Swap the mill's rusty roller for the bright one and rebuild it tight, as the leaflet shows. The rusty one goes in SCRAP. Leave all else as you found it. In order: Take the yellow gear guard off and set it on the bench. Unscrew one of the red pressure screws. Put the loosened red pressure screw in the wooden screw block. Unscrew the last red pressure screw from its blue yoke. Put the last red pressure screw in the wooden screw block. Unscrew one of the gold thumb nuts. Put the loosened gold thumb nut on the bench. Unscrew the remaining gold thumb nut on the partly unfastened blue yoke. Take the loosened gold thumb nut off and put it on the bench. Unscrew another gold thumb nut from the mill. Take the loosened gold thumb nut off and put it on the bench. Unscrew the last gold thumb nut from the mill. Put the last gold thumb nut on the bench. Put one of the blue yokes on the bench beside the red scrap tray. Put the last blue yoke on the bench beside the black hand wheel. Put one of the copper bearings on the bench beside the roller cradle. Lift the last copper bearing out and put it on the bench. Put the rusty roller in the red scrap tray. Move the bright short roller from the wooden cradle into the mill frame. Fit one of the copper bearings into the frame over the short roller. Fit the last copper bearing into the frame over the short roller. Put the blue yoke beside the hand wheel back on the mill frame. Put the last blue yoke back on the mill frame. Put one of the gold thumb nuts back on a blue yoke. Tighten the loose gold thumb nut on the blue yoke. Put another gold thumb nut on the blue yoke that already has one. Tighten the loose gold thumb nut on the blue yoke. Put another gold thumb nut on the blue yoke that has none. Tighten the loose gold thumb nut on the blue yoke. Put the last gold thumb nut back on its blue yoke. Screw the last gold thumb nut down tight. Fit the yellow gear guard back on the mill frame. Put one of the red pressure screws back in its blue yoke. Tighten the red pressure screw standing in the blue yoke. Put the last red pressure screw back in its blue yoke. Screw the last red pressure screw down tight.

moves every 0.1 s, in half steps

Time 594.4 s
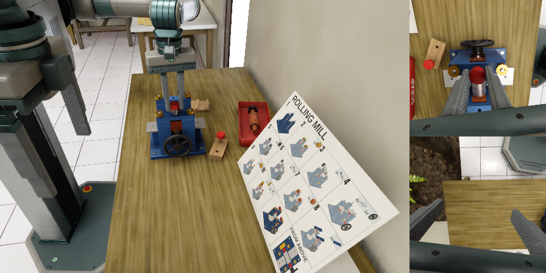C538 R442579327500600500501500600128e367519287 L473614422500600500403500474029e477559506

L499498502500454500510
L499498502500408500509
L497498501500370500500e500496496
L496498502500358500500
L496498502500356500500
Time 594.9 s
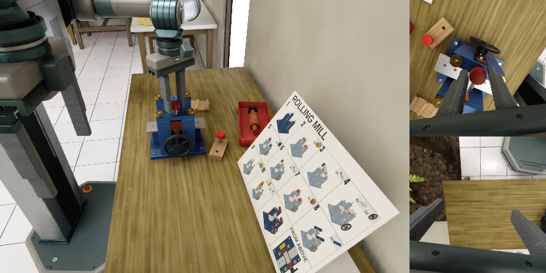C538 R442579327500600500501500600128e367519287 L473614422500600500434500425038e477559506

L498498503500354500500
L499498502500354500500
L499498502500354500500
L499498502501354498500e500494496
L496498502501354498500
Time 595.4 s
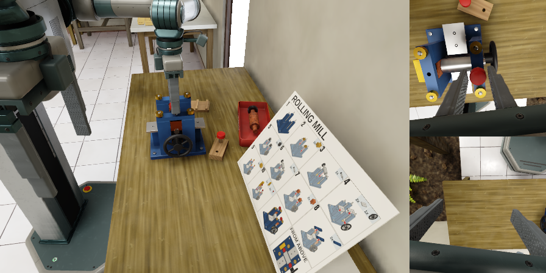C538 R442579327500600500501500600128e367519287 L473614422499600500521500402038e477559506

L496498502501354498500
L496498502500356500500
L499498502500356500500
L499498502500354500500e502498501
L499498502500354500500
